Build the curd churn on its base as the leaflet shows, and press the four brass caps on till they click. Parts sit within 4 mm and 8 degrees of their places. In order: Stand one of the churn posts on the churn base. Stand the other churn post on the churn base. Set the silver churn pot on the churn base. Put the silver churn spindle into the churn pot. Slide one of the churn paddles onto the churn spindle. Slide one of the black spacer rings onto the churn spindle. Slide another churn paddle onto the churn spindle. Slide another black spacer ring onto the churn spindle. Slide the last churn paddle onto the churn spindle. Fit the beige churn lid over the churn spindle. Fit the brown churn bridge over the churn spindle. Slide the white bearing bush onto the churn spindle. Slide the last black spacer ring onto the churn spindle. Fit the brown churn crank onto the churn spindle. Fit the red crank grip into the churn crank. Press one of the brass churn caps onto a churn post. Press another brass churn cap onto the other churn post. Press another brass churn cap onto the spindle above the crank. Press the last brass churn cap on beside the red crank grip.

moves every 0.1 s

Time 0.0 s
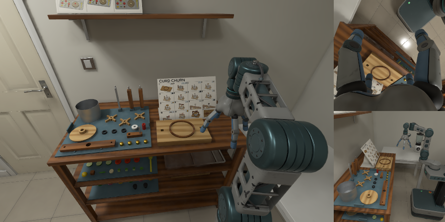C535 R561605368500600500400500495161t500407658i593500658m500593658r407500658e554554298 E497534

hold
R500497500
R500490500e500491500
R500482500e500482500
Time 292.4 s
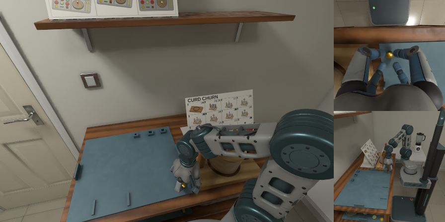C539 R519663329500600500417500555035t500473657i527500657m500527658r473500657e562552293 E487538

R500516500
R500513500e491503503
R500510500e493503501
Re496502500
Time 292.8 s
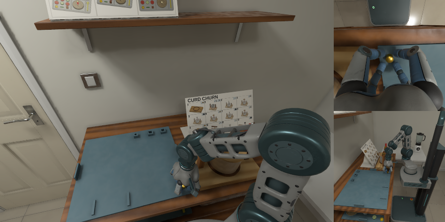C539 R519669329500600500417500555035t500473657i527500657m500527658r473500657e558554295 E487538

hold
R500500500
hold
Rt500505500i495500500m500494500r505500500
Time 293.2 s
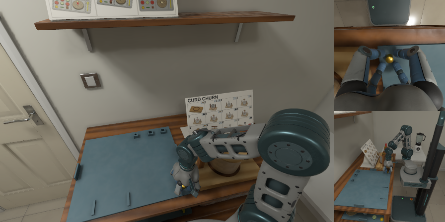C539 R519669329500600500417500555035t500473657i527500657m500527658r473500657e558554295 E487538

hold
Rt500505500i495500500m500494500
Rt500505500i495500500m500494499r505500500
Rt500505500i495500500m500494500r505500500
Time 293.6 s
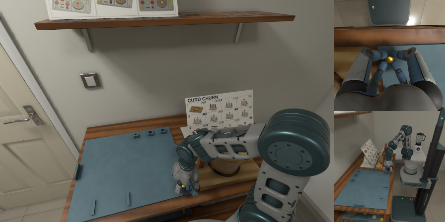C539 R519669329500600500417500555021t500480658i521500657m500520658r479500657e558554295 E487538

Rt500505500i495500500m500494500r505500500
Rt500500499i495500500m500500499r505500500
Rt500505497i494500497m500492496r506500497
Rt500512494i483500491m500481490r517500491
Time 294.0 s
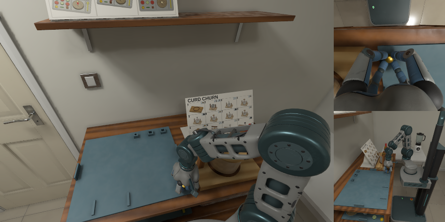C539 R519669329500600500417500555018t500481657i518500658m500518658r481500658e558554294 E487538

Rt500519490i473500483m500471483r526500483
R500499500t500520489i472500481m500470481r528500482
R500492500i472500482
R500484501t500518490
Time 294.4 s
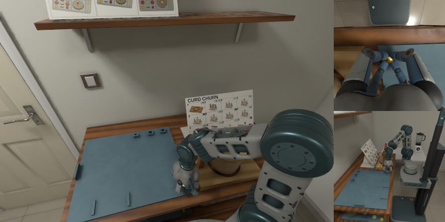C539 R519667329500600500417500555015t500483657i517500657m500517657r483500657e559553294 E487538

R499475505
R498469512
R497463522
R497458529
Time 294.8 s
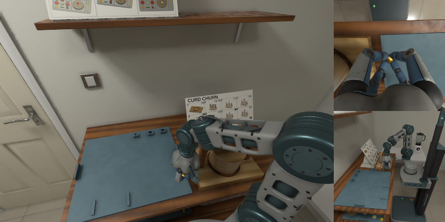C539 R518653335500600500417499555015t500483657i517500657m500517657r483500657e563553291 E487538

R499454530
R502451527
R508449520
R514448515
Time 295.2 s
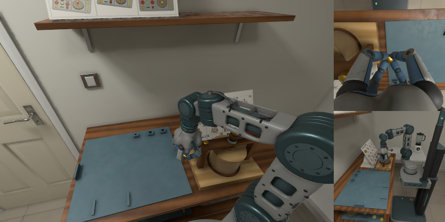C539 R520632345499600500417499555015t500483657i517500657m500517657r483500657e565552291 E487538

R522450510
R529453509
R536458509
R542464510
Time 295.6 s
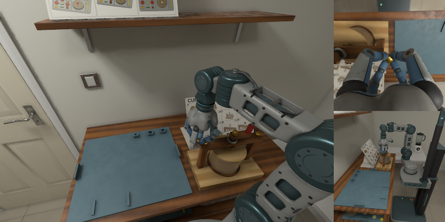C539 R533613349499600501417499555015t500483657i517500657m500517657r483500657e568552286 E487538

R547470512
R549474512
R551477512
R552479511
